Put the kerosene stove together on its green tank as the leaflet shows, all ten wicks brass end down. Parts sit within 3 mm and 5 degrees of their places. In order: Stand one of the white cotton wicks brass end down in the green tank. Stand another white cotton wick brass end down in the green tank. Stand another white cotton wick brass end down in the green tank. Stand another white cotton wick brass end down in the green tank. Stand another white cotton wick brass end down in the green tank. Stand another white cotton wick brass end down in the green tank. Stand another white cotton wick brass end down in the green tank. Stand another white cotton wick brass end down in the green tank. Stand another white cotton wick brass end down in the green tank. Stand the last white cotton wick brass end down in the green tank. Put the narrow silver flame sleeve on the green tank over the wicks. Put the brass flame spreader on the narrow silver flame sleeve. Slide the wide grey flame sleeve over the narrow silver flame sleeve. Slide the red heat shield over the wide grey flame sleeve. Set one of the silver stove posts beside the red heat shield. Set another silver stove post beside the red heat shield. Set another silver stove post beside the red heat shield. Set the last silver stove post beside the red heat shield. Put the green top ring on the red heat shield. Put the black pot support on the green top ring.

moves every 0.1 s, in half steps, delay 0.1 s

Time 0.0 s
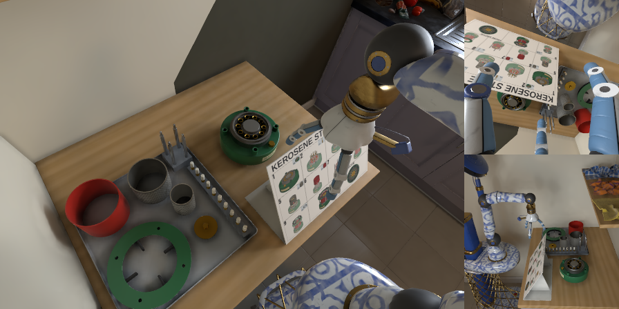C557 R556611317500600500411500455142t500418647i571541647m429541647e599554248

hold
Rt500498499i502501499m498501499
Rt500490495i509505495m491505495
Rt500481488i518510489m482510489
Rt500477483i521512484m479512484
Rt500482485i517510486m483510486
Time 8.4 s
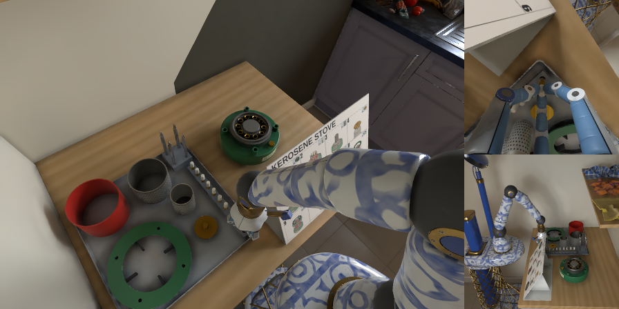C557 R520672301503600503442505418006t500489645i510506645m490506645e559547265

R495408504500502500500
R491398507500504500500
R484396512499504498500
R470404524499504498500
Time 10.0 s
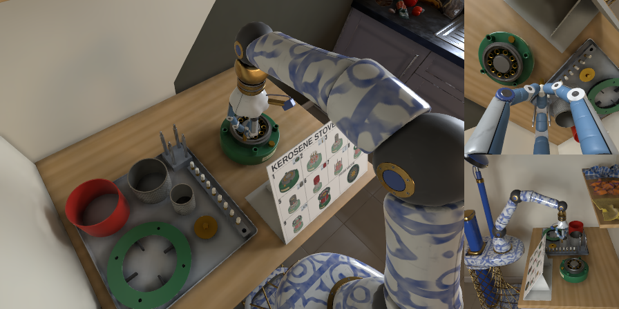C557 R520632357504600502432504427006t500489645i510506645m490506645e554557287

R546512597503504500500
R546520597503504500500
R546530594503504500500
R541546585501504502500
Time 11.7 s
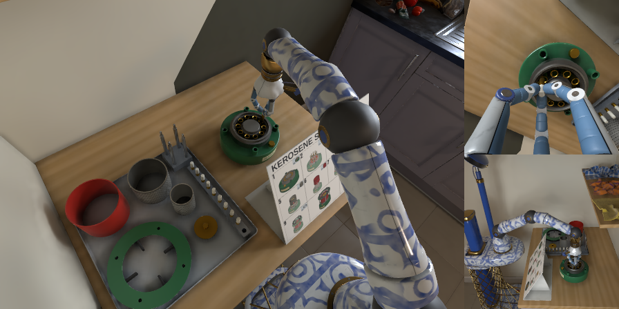C557 R536658394503600502427504432006t500489645i510506645m490506645e556584316

R498508497
R499510498
R500512500
R501512502
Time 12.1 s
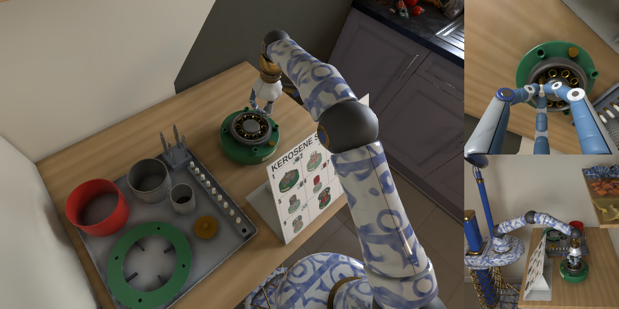C557 R536661394503600502427503432006t500489645i510506645m490506645e556585316

R500510500
R500510500e490506500
R500512500e490508500
R500512500e497506502
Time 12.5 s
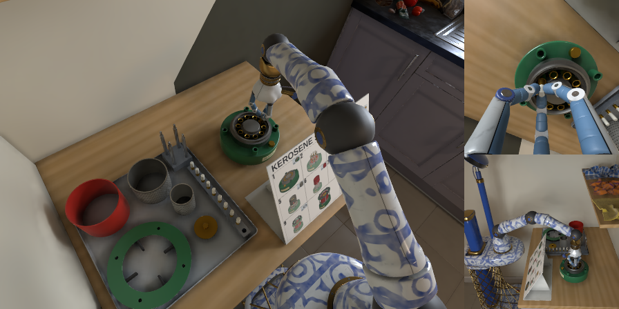C557 R536663394503600501427503432006t500489645i510506645m490506645e555586316

R500510500
R500510500
R500510500
R502510499i489493494m511493494
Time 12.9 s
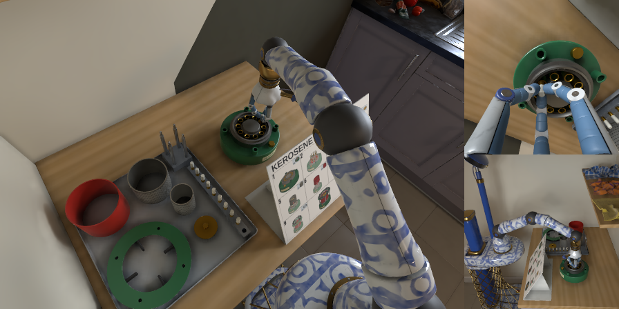C557 R536665394503600502427503432006t500489645i510506645m490506645e555587316

R502510499
hold
hold
hold
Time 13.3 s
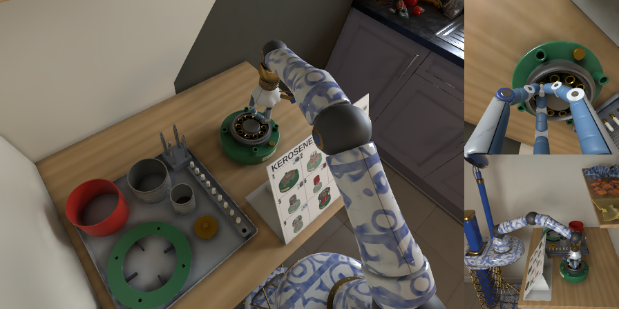C557 R536667394503600502427503432007t500488646i510506646m490506646e555587316

R500498500t500505497i493496496m507496496
Rt500501499i499499499m501499499
R500498500t500499500i501500500m499500500
R500494500t500499500i501501500m499501500
R500480500t500498500i502501500m498501500
R500462500t500498500i502501500m498501500
R498446497499504498500t500498500i502501500m498501500
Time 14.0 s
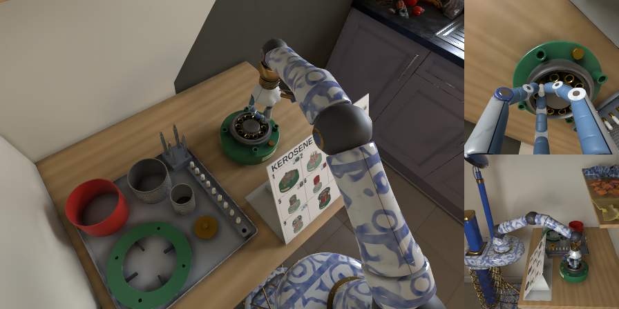C557 R536664394503600502427503432011t500486646i512507646m488507646e555586316

R494436492499508498500t500498500i502501500m498501500
R485424481500514500500t500498500i502502500m498501500
R476414466500518500500t500498501
R462418448500522500500m498501501
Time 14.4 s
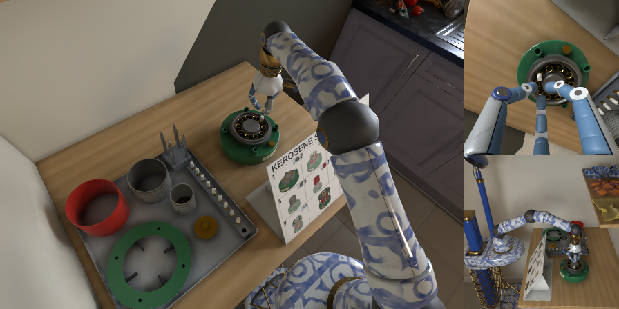C557 R533649391503600502422504438016t500484646i514508646m486508646e554579311

R452430436500524500500i501500501
R449442428499526498500t500499500
R447450422499528498500
R447456417500530500500
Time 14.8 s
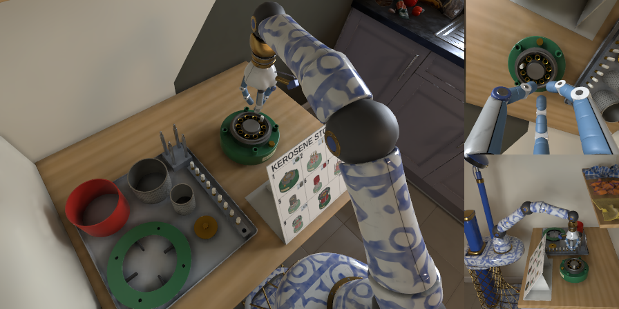C557 R523634377504600501412504453019t500482647i515509647m485509647e551568299

R452458413500532500500
R458458411499532498500
R465458408497532500500e497458431
R474458403498534501500
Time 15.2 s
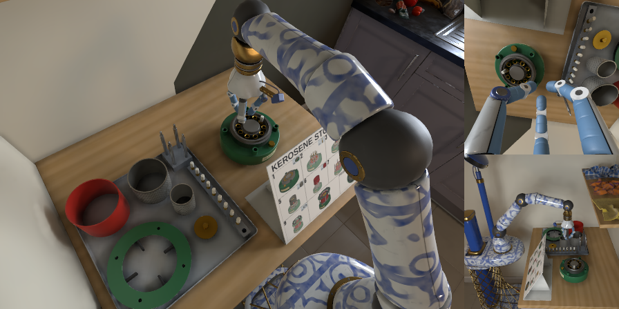C557 R514625357504600501403504476020t500482647i515509647m484509647e550557283

R483456401500534500500
R494458403499534498500
R500462403499536498500
R508476400499536498500
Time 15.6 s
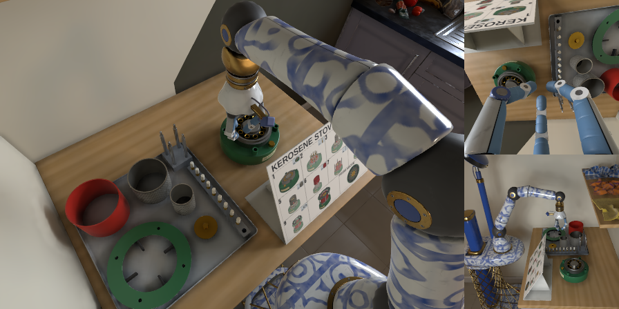C557 R511616336504600501400504502020t500482647i515509647m484509647e557548268

R512496399499534498500
R513532413499534498500
R510566431499534498500
R506590449500532497500
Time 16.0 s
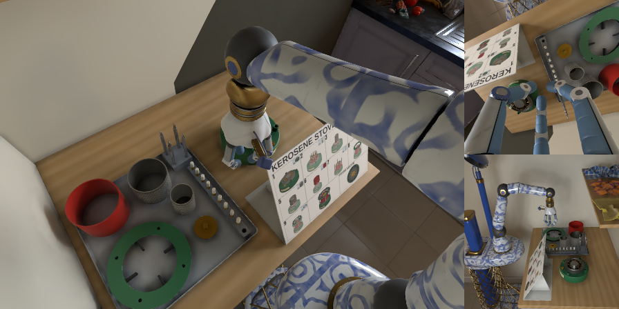C557 R514620316504600500404504528020t500482647i515509647m484509647e567543258

R504600463500530497500
R504604476500530500500
R502604483500528500500
R503604488500524500500
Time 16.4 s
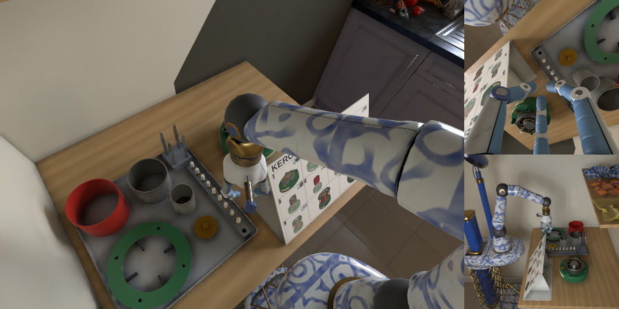C557 R515642309505600499413505549020t500482647i515509647m484509647e563544259

R503604490500522500500
R502600496501520502500
R500592497501516502500
R502572499501512502500
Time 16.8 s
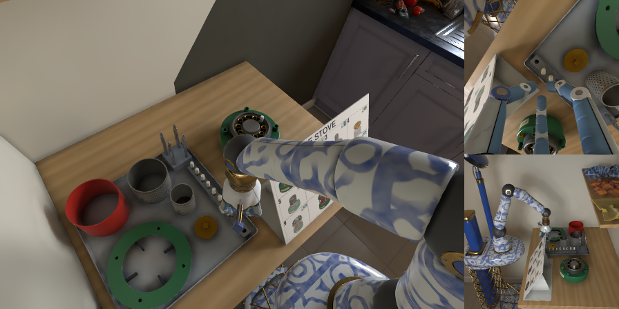C557 R515664307506600499422505562020t500482647i515509647m484509647e552549264

R502548499
R502522499
R500506500500500500500
hold
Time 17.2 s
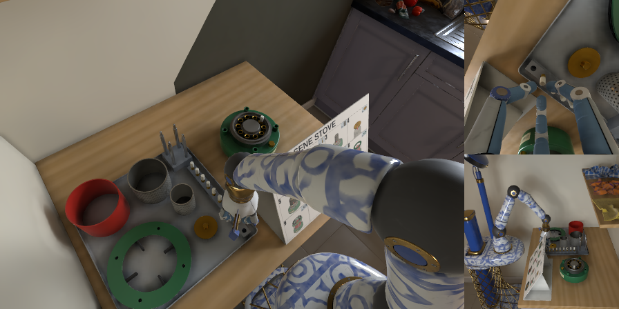C557 R515673307505600499424505565020t500482647i515509647m484509647e548551266

hold
hold
R502516499e486508498
R500534497t500503500i497499500m503499500
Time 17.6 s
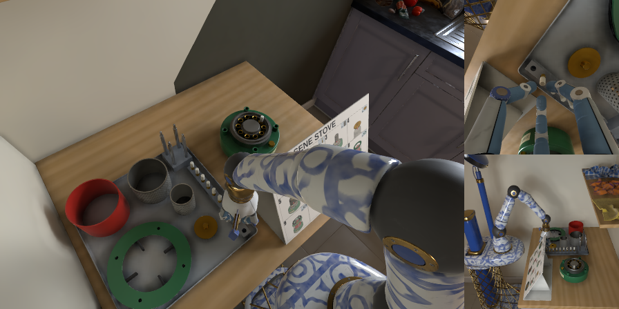C557 R515674307505600499425505565020t500482647i515509647m484509647e547552266

R499538498t500505500i495497500m505498500
R500532500t500505500m505497500
R503518500i498499500m502499500
Rt500504498i494497497m505497497
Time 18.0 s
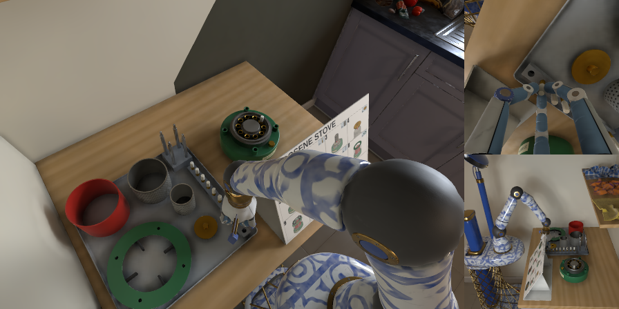C557 R515681307506600499425505565010t500487647i511506647m489507647e543555268

R500500500t500507496i490494494m510494494
Rt500510495i486492492m514492492
hold
hold
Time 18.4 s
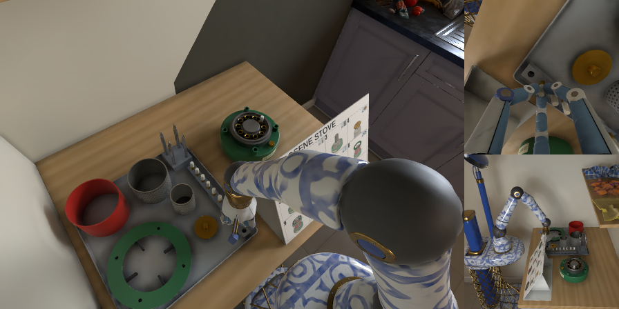C557 R515681307505600499424505565006t500488646i509505646m490505646e543555268

R500480500m512493493
R500460500
R500444500501498502500
R500436500500496500500
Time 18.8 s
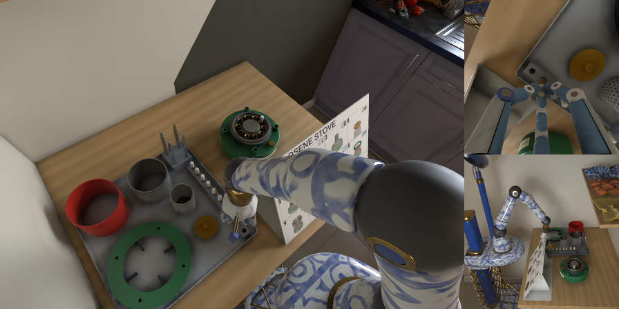C557 R515674307505600499424504565006t500488646i509505646m490505646e547552265

R500418503500492500500
R498402507500488500500
R499394511500486500500
R496392518499486498500
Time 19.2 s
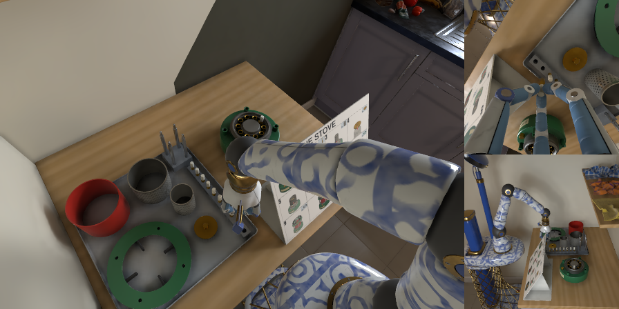C557 R515651309504600500418504558006t500488646i509505646m490505646e559546260

R494394528499484498500
R491398540502482499500
R487414558500480500500
R483434579499478498500
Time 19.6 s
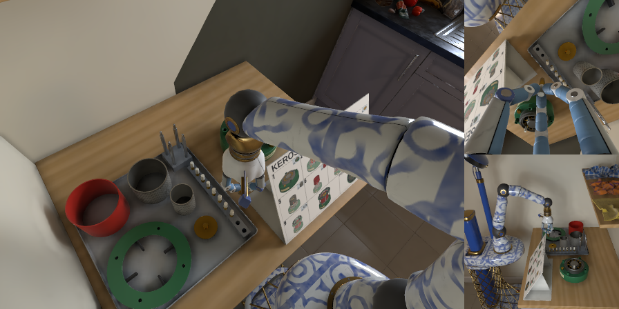C557 R513630319504600500411504546006t500488646i509505646m490505646e563545260

R480472597499478498500
R482504606500478500500
R487524610501478502500
R494532609501478502500
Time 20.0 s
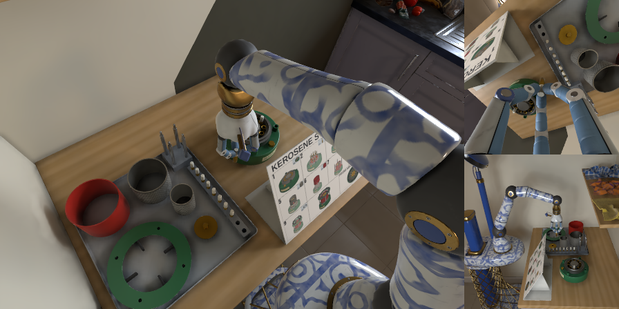C557 R509630338505600500406505533006t500488646i509505646m490505646e552552272

R504536609501478502500
R511538608503478500500e469554573
R522536605503478500500e479556573
R530536603501480502500e494556576
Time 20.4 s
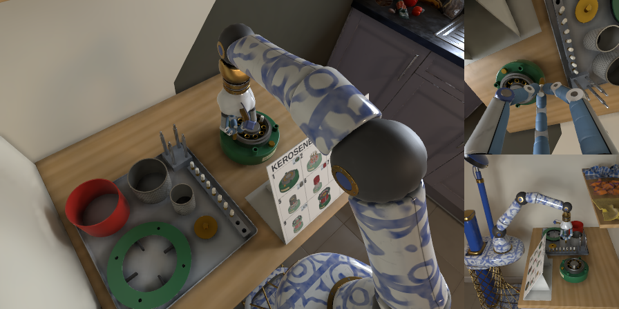C557 R511637361505600501402505517006t500488646i509505646m490505646e545563289

R542536602501480502500
R550536598501482502500
R553538596503484500500
R555542592503484500500
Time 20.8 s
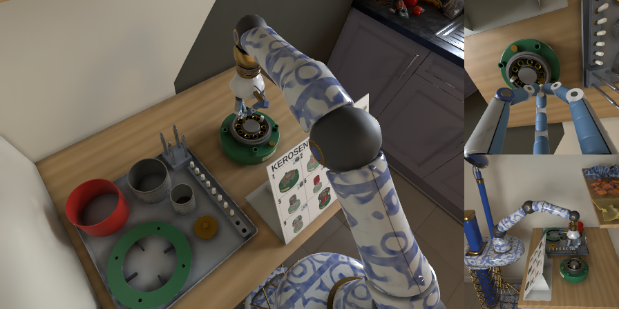C557 R521644382505600502400505504006t500488646i509505646m490505646e547576305

R551548584501486502500
R545552574501488502500
R530550551
R514542524503496500500
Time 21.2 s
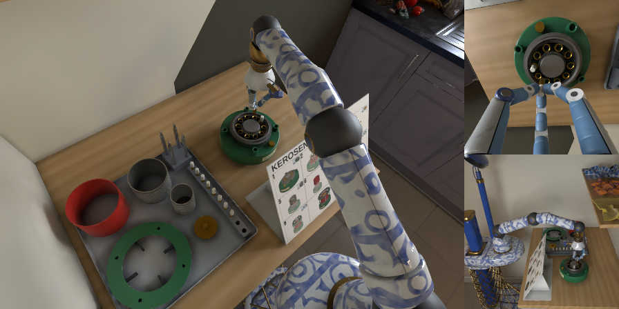C557 R530654397504600502400505495006t500488646i509505646m490505646e553592318

R505524509
R501508502
Ri489492493m512494493
hold
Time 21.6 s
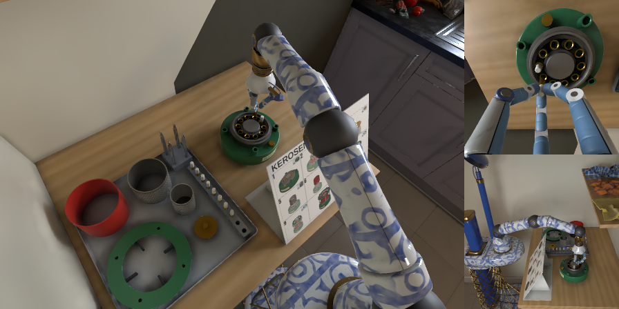C557 R530657398504600503400505494006t500488646i509505646m490505646e553593319

hold
R500502500499500498500
R500506500496500498500
R500510500496500498500
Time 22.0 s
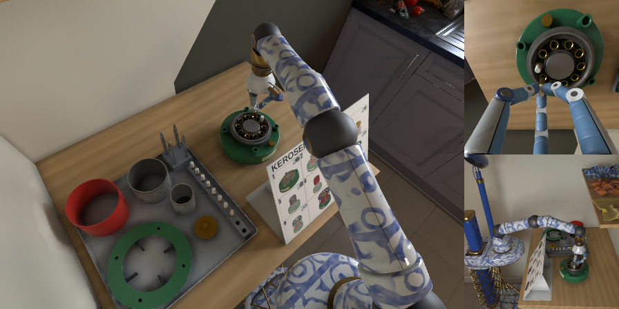C557 R530658398505600502400505494006t500488646i510505646m490505646e553595320

R500512500497500500500
R499512498
R500510500
R500510500
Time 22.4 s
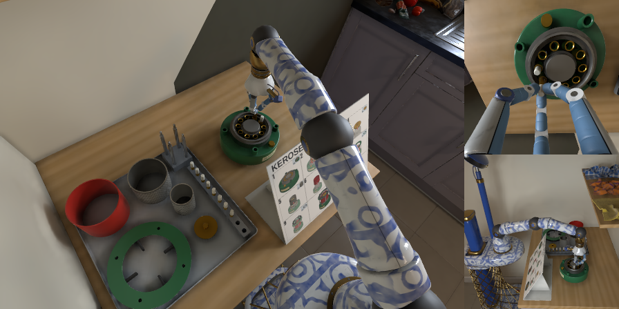C557 R530661398506600501400506494006t500488646i510505646m490505646e553597321

R500512500
R500512500
R500510500
R500510500
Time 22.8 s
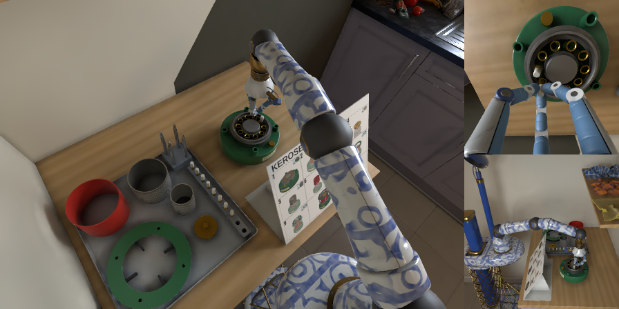C557 R530663398506600501400506494006t500488646i510505646m490505646e552598321

R500510500
R500510500
R500510500
R502512499
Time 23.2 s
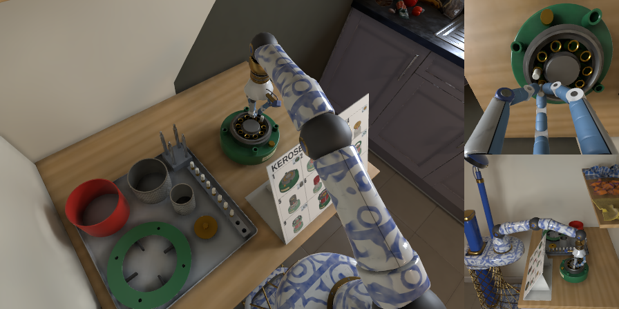C557 R530665398505600501400506494006t500488646i510505646m490505646e552598321

R502512499
R500506500
hold
hold
R500500500t500506497i493496496m507496496
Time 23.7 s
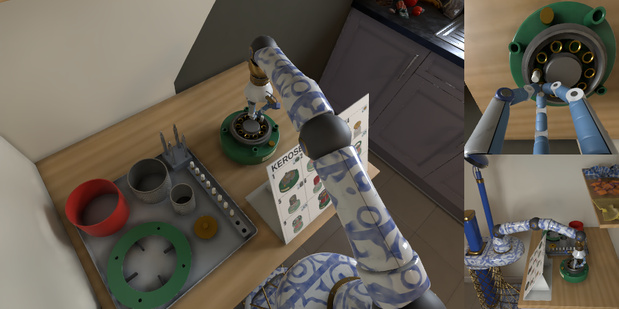C557 R530667398505600501400506494007t500488646i510505646m490506646e552598321

Rt500501499i499499499m501499499
R500498500t500499500i501500500m499500500
R500496500t500498500i501501500m499501500
R500480500t500498500i501501500m499501500
R500460500t500498500i502501500m498501500
R498444494500502500500t500498500i502501500m498501500
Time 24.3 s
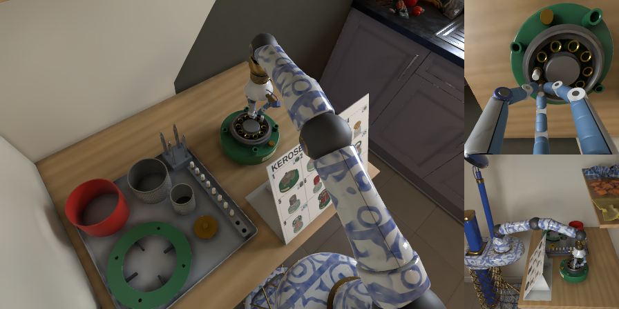C557 R530663398505600501400506494012t500485646i512506646m488507646e553597321

R490436485500506500500i503502500m497502500
R477428465500510500500t500498500
R468422446500512500500i502502500
R461426429500514500500
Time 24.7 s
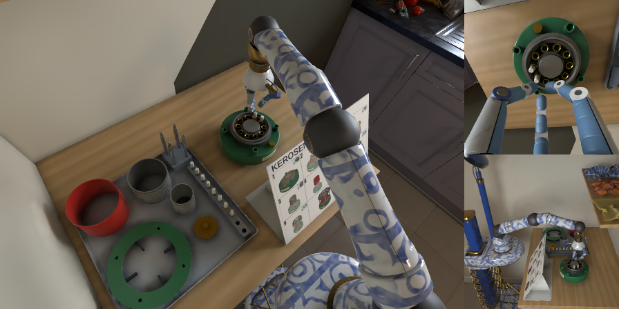C557 R526647391505600501400505501018t500483646i515508646m485508646e551586314

R463438417498516501500e477416426
R467452406498516501500
R469460400498518501500m499500500
R474466396500520500500
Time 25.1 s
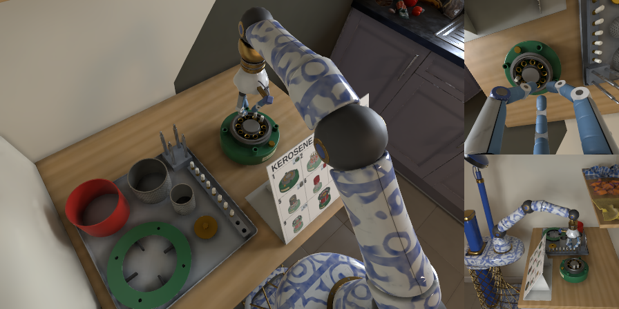C557 R519636371504600501401504513019t500483646i515509646m485509646e547567296

R475470395500520500500
R477476393498522501500
R478478395498522501500
R480480394498522501500
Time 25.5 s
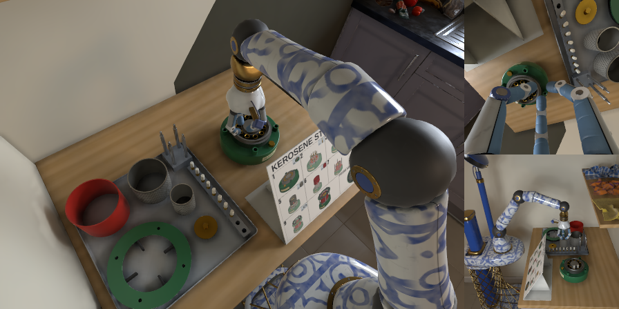C557 R514631348502600501404502529019t500483646i515509646m484509646e551554278

R480484391497522500500
R479490389497522500500
R481498392500522500500
R485516397500520500500
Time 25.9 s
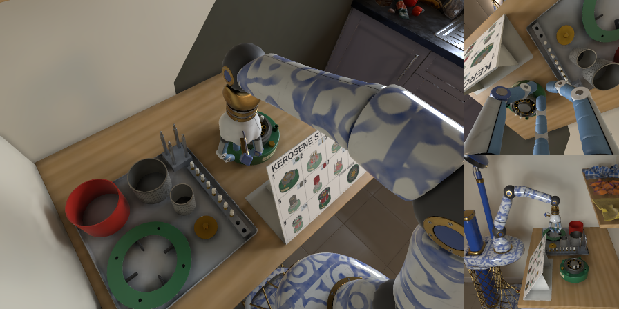C557 R510629325502600501410501544019t500483646i515509646m484509646e559546264

R489538409498520501500
R498570446498520501500
R506596482498518501500
R507608499498516501500
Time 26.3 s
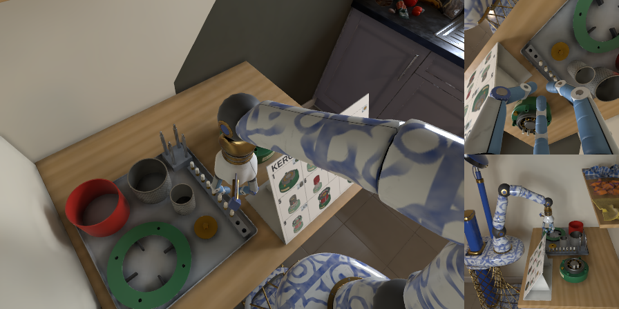C557 R510643312501600501418501557019t500483646i515509646m484509646e561545260

R505610503498516501500
R504606502498514501500e446526522
R503596500500510503500e448528521
R503574500501506502500
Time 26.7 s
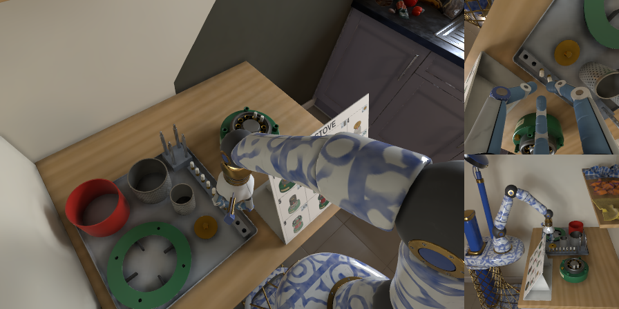C557 R510666312501600499424501565019t500483646i515509646m484509646e549551265

R503550500
R500524500
R500508500
hold
